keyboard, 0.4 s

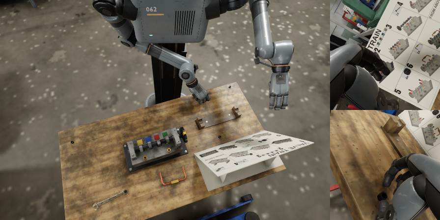R 202 1014 558, 2 100 0, 77 -2 -64, 12, tips 17 26 108, 26 67 109, 6 44 75, -13 40 67. L 479 765 408, 24 94 -25, 20 20 96, 46, tips 17 -16 123, 26 -78 124, 6 -78 125, -15 -78 121. Base. Camera 1819, 0 90 43, 100 0 0

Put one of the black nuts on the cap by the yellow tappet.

R> d1 f4 x7 thumb 0 5 0 index 0 -7 0
